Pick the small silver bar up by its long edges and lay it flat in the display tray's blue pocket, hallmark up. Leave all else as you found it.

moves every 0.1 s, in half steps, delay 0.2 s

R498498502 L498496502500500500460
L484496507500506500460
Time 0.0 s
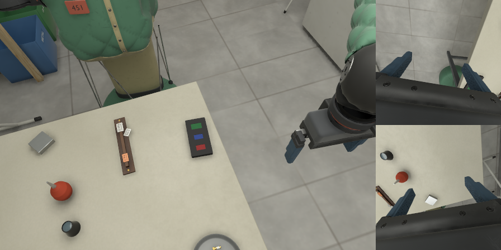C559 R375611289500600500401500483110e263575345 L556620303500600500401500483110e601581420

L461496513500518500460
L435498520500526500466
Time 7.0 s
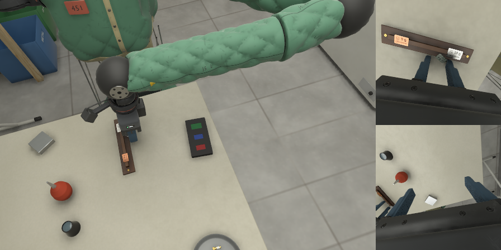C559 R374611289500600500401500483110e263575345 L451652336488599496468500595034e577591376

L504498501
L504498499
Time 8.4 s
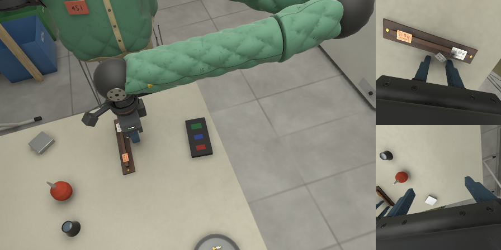C559 R375611289500600500401500483110e263575345 L452653336495600498461500592034e574589372

L507498503502488498500
L512498502500488500500
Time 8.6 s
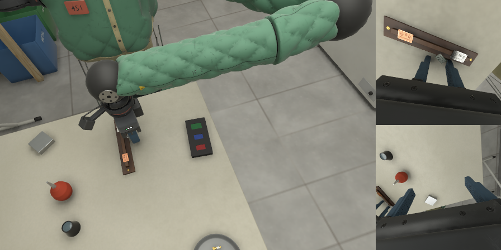C559 R374611288500600500401500483110e263575345 L451653335500600499456501590034e572588371

L510498502500488500500
L510498502500486500500
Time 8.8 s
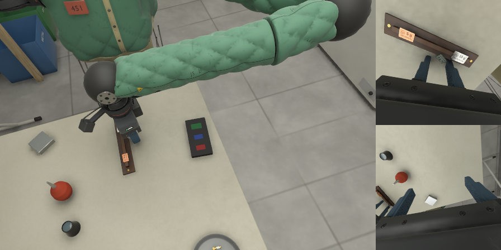C559 R375611289500600500401500483110e263575345 L452653336500600500452500588034e573588371

L510498500500488500500
L511498498500492500500
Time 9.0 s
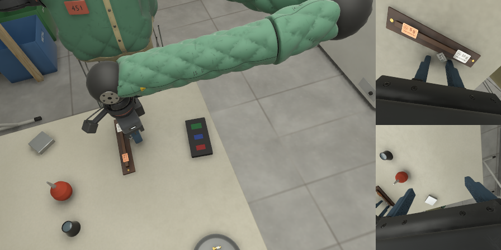C559 R375611289500600500401500483110e263575345 L453653335500600500448500585034e573588372

L509498496500494500500
L509498496
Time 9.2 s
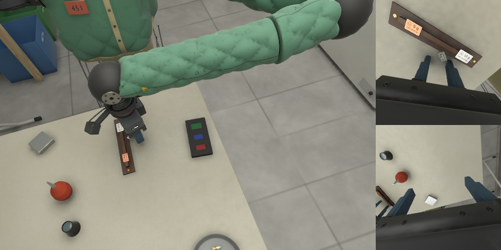C559 R374611289500600500401500483110e263575345 L454653335500600500444500583034e574588373

L507496497
L507496497
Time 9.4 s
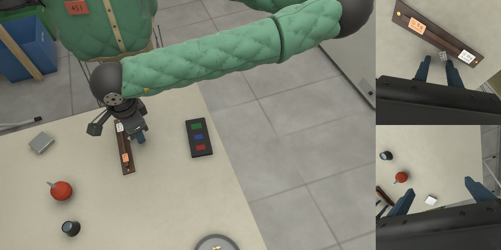C559 R374611289500600500401500483110e263575345 L455653334500600500443500582034e574588373

L502498500
L499498504
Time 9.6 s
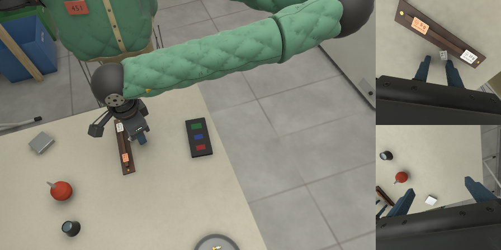C559 R375611289500600500401500483110e263575345 L456653334500600500443500582034e575588374

L497498507
L496496509
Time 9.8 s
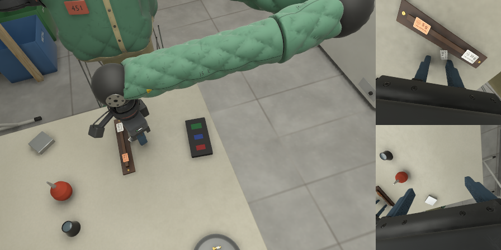C559 R375611289500600500401500483110e263575345 L456653334500600500443500582034e575588373

L497496507
hold
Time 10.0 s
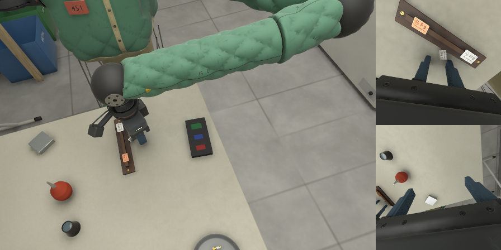C559 R374611289500600500401500483110e263575345 L455653335500600500443500582034e574588373

hold
hold
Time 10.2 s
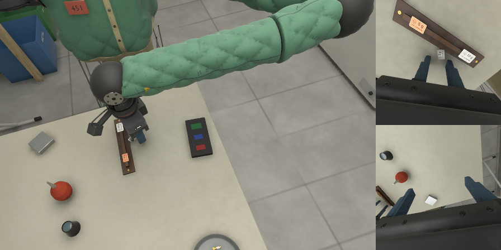C559 R374611289500600500401500483110e263575345 L455653335500600500443500582034e574588373

L499498506502488502496e496502497
L497498507506474503491
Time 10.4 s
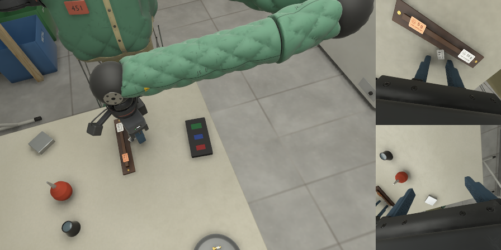C559 R374611289500600500401500483110e263575345 L455653335500600500443500582034e574588373

L497496506505470505500
L495496503505470505496
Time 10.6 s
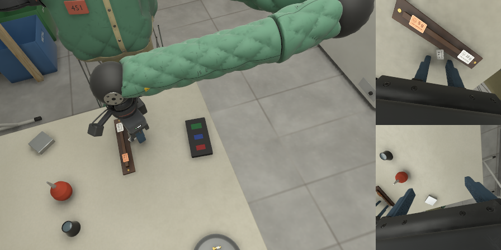C559 R374611289500600500401500483110e263574345 L455653336499600502435498576025e574588373

L498498502505472505500
L498498500506476503500
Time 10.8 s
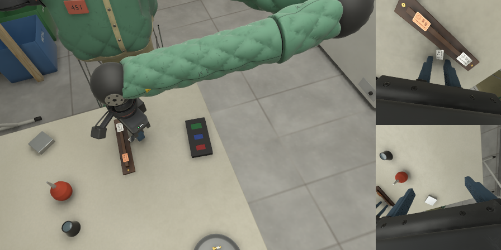C559 R374611289500600500401500483110e263575345 L454652336497600504427495568021e575589373

L498498500504484503500
hold
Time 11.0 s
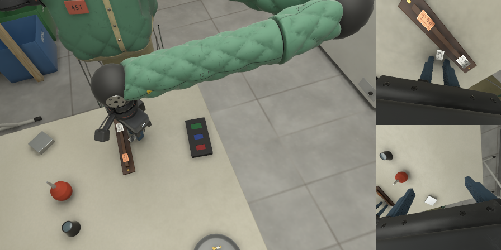C559 R374611289500600500401500483110e263575345 L454653336495600505421493561021e575589373

hold
hold
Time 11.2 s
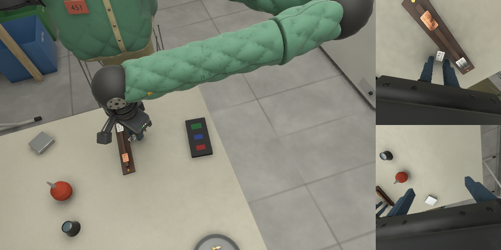C559 R374611289500600500401500483110e263575345 L453653335495600506419492559021e575589374

L500498502500498500495
hold
hold
